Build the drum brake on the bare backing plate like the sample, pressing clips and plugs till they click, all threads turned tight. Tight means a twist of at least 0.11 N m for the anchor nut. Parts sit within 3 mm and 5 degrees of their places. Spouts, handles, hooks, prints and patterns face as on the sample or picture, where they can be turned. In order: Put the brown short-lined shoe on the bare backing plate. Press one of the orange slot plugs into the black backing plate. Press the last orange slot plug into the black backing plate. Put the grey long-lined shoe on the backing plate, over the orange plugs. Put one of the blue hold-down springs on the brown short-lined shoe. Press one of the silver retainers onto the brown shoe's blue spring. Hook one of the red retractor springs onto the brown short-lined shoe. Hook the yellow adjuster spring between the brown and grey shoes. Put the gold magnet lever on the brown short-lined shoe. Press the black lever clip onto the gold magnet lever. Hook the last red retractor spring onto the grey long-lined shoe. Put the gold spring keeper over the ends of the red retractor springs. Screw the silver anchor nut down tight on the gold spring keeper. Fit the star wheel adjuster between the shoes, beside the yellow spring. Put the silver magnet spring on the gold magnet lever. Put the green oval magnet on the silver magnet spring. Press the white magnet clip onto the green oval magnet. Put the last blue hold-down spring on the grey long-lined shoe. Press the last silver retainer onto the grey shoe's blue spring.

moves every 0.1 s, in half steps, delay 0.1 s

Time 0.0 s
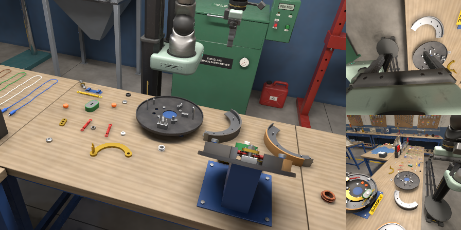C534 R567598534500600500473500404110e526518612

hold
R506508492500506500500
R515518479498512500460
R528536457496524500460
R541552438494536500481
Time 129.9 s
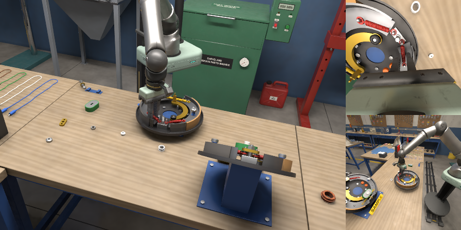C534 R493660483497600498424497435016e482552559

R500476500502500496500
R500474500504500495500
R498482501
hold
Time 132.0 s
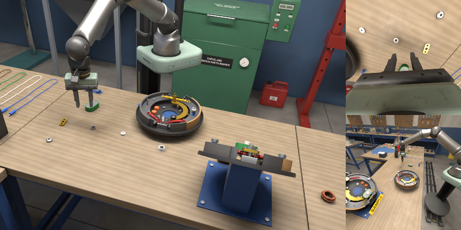C534 R424655486500600500401500488038e455563564

R412550503501522502500
R437556502500516500500
R464556502500508500500
R484544499498504501500
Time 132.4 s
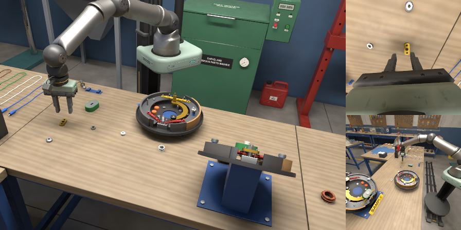C534 R405664486500600501400500504038e447578561

R494526499
R498510501
R500504500
hold
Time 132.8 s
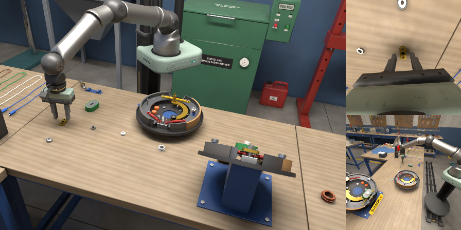C534 R403671486500600500400500506038e445582560

hold
hold
R502512499
R502524499
R500524500
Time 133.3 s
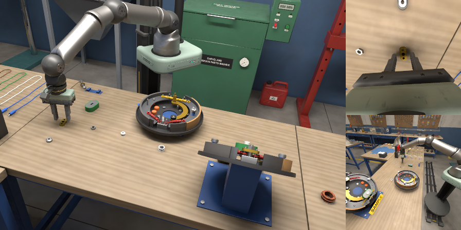C534 R403673486500600500400500506038e446583560

R500516500
R500508500
hold
hold
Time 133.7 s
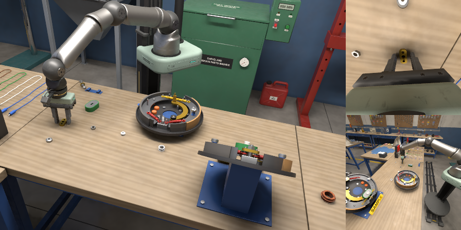C534 R403676486500600500400500506038e445585560

R500500500500500500462
hold
hold
hold
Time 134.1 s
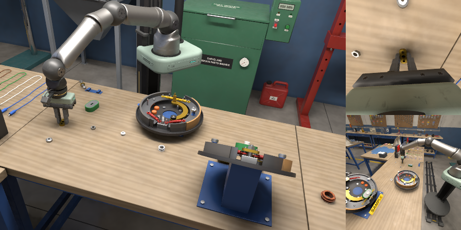C534 R403676486500600500400500506018e445585560

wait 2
R500484500
R504464499500498500500
R519438498500494500500
R535422497500486500500
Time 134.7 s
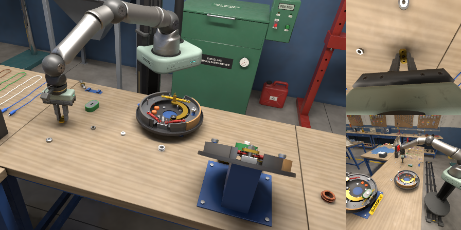C534 R404671486500600500400500504018e446582560

R555424494500478500500
R574438492502472499500
R589454489502466499500e530448510
R595466487500464500500
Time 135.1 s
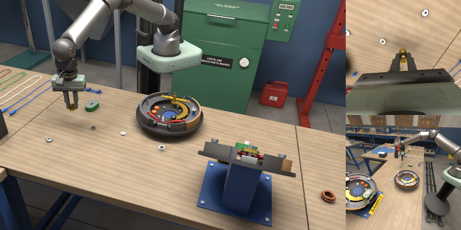C534 R418655485500600500401500486018e452568563

R598476487500462500500
R598482487500462500500
R599490486500462500500
R600494488502460499500
